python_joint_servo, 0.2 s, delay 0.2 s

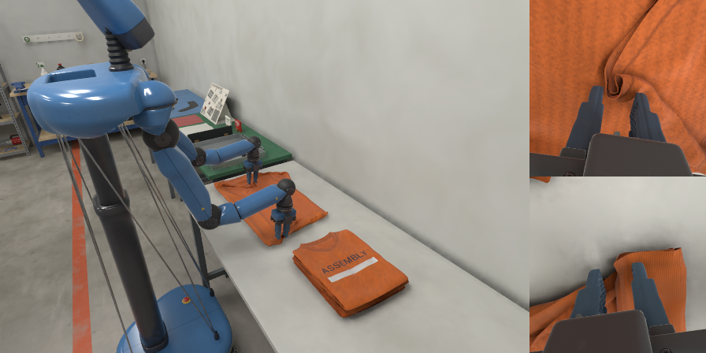R joints 6 12 93 -1 -111 84, 477 -261 37, -12 0 -99, -99 0 12, 28. L joints 2 29 67 0 -103 -92, 580 237 40, -13 0 -99, -99 0 13, 29. Torso joints 700. Base. Camera -70 -1230 902, 40 79 -46, 88 -47 -5
right.servo_j([0.109, 0.205, 1.616, -0.011, -1.942, 1.461])
right.gripper.move(0.028)
left.servo_j([0.039, 0.508, 1.168, -0.008, -1.803, -1.611])
left.gripper.move(0.029)
torso.move(0.700)
base.move(0.000, 0.000, 0.000)

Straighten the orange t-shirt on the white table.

right.servo_j([0.100, 0.198, 1.777, -0.001, -1.947, 1.302])
right.gripper.move(0.034)
left.servo_j([0.050, 0.461, 1.402, 0.011, -1.839, -1.445])
left.gripper.move(0.034)
